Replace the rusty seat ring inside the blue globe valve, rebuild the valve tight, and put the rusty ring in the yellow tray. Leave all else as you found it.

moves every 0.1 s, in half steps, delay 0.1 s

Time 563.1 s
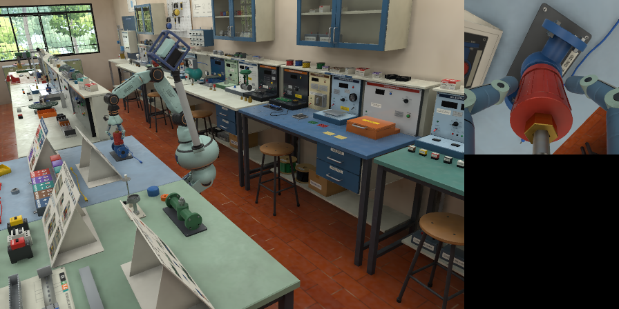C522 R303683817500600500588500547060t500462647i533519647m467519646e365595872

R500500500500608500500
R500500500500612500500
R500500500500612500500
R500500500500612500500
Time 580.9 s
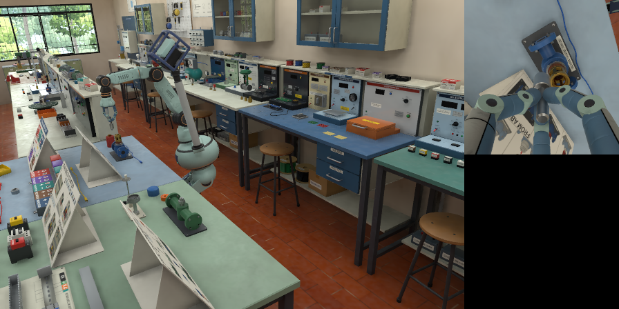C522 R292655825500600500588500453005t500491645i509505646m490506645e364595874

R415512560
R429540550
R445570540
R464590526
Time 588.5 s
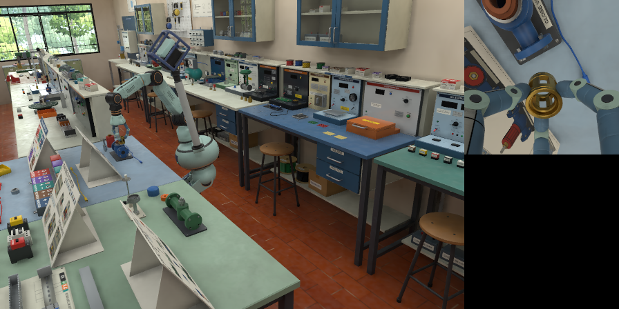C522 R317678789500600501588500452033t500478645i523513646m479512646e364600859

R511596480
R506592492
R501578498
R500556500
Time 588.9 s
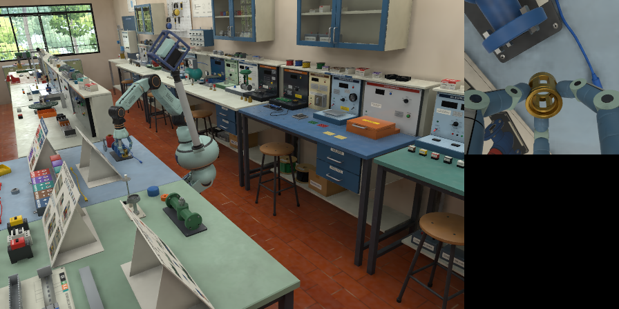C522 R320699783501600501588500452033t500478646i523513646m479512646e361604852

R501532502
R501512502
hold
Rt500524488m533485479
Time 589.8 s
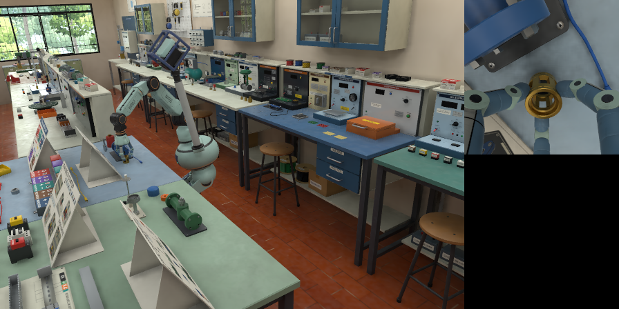C522 R320707783501600500588499452034t500476646i524513647m479513647e360606850

Rt500496500i504502500m496502500
Rt500490500i508504500m491505500
Ri506503500
Rt500495500i502502500m495503500
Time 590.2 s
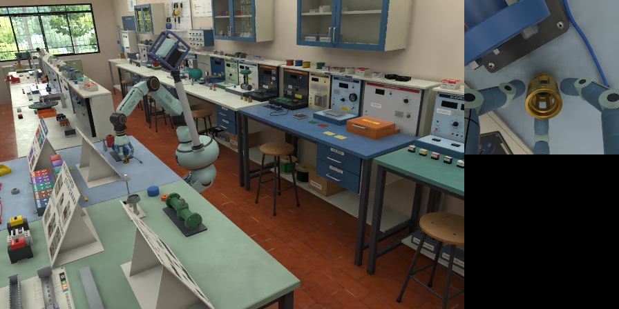C522 R320707783501600500588500452049t500468646i530517647m472516647e360607850

Rm499501500
Ri499500500
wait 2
R500476500
R500452500
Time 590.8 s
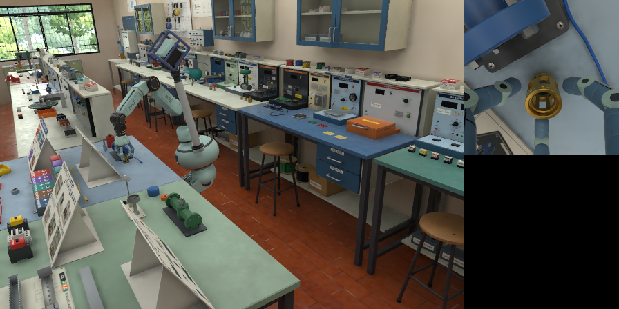C522 R320707783501600500588500452054t500465646i530518647m469518647e360607850

R498426507
R492414517
R481418536
R470432556
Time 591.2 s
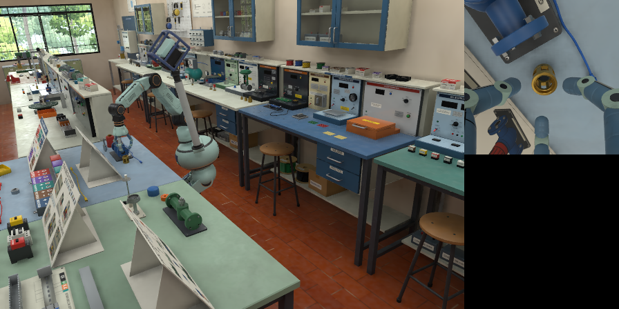C522 R319690786500600500588500452054t500465646i530518647m469518647e363602855

R460456575
R457478584
R454492589
R457498586
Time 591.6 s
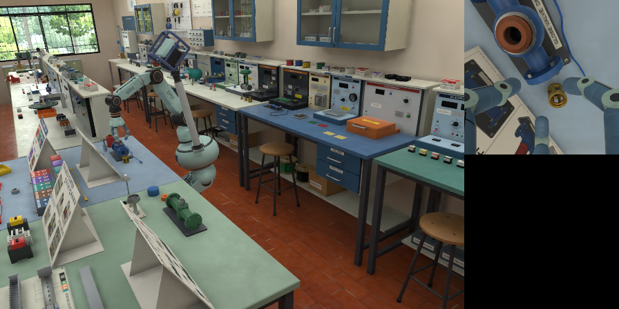C522 R311682803501600499588499452054t500465646i530518647m469518647e364597865

R465502570502500501500
R474500551
R486500526
R496500507
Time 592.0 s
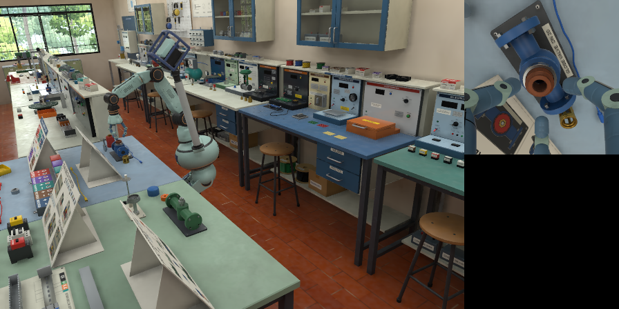C522 R304682816500600500588500452054t500465646i530518647m469518647e365595872

hold
hold
R498518499
R498538499
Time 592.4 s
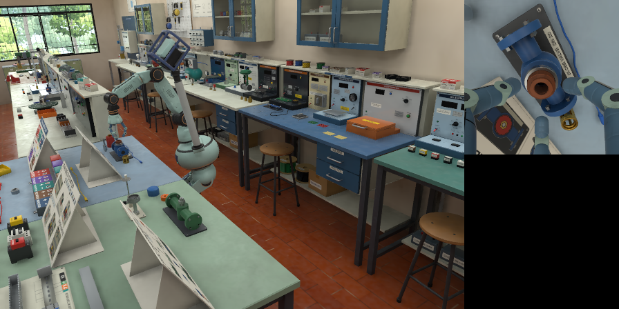C522 R303682817500600500588500452054t500465646i530518647m469518647e365595872

R498540499
R500530500
R500516500
R500506500498500501500
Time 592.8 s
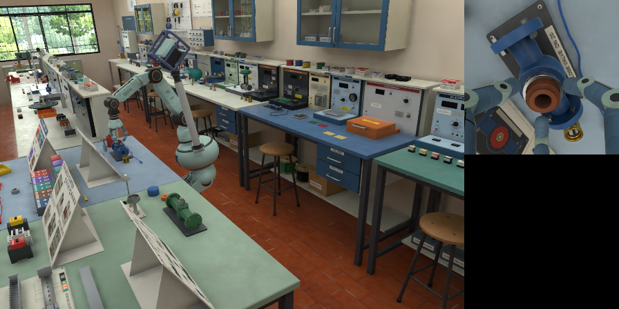C522 R303690816500600501588500452054t500465646i530518647m469518647e363596871

hold
Rt500505500i495497500m505497500
Rt500511500i490494500m511494500
Rt500511500i490494500m511494500
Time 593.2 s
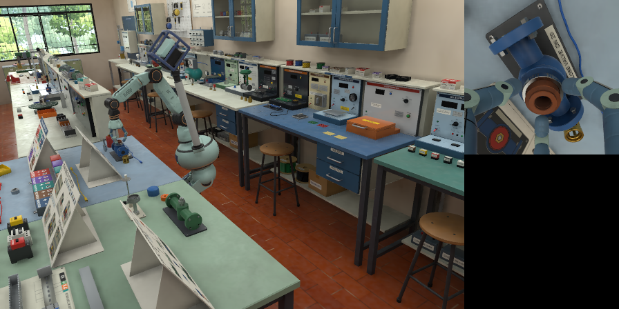C522 R303690816500600500588500452048t500468646i528516647m472516647e363596871

Rt500508501
R500500500t500505498i490494496m508495496
Rt500513493i479488489m519489489
Rt500518490i474485484m524486485
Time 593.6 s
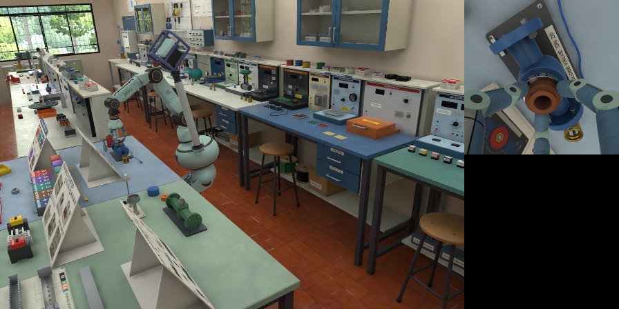C522 R303690816500600500588500452035t500475647i523514647m478513647e363596871

Rt500516492i476486486m523487486
Rt500514493i477487487m522488487
hold
hold
R498486501
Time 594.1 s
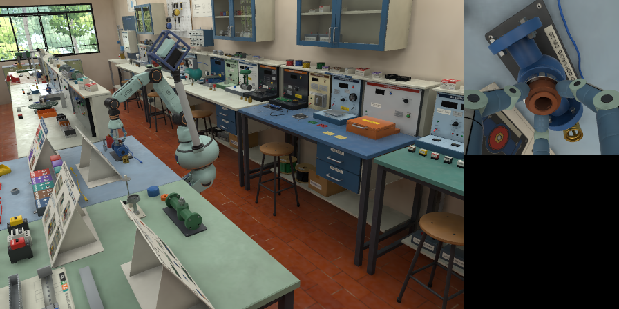C522 R303690816500600500588500452034t500477645i523513647m478512647e363596871

R501472496t500515493i475486485m524487485
R513458480t500518491i473485483m526486484
R526454458t500517492i474486485m524488486
R540466433t500515494i478488488m521490489
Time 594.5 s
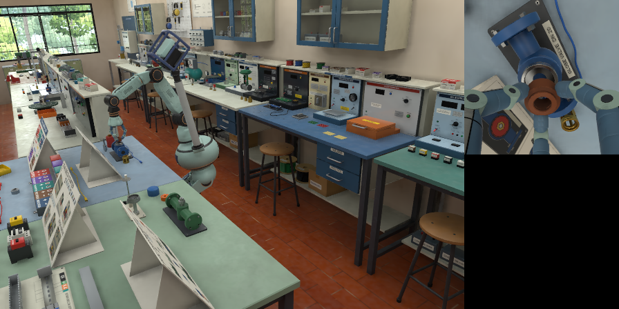C522 R305684813500600500588500452033t500476645i522513646m479511646e364596871

R548486417t500517492i475487485m524489486
R553498407t500520491i472485483m527487484
R553500407t500522489i469483480m530485481
R554500409
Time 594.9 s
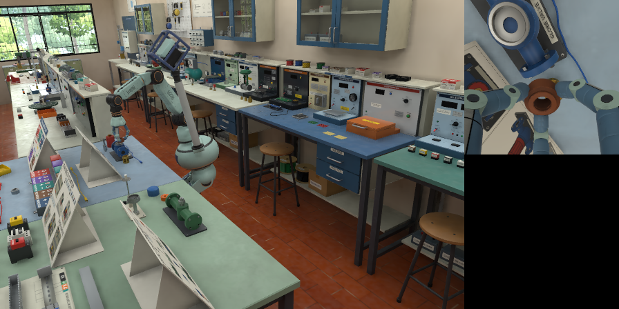C522 R316681795500600500588500452033t500476645i522513646m479511646e365597864

R554500411
R554502409
R552508411
R547532421
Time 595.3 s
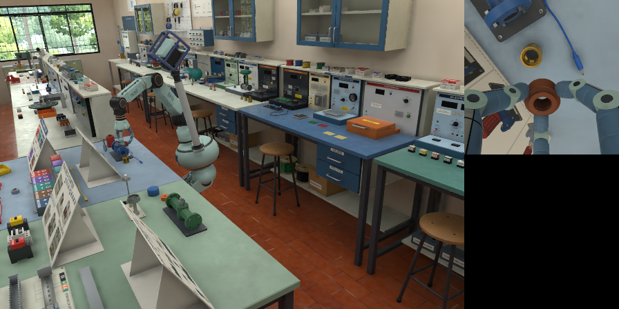C522 R329681773500600500588500452033t500476645i522513646m479511646e366604850

R540558433
R527582453
R517594472
R507594488
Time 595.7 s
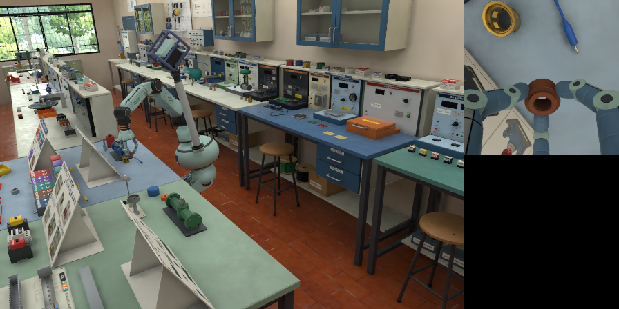C522 R335695762500600500588500452033t500476645i522513646m479511646e366609841

R501584498
R500560500
R500532500
R501514502
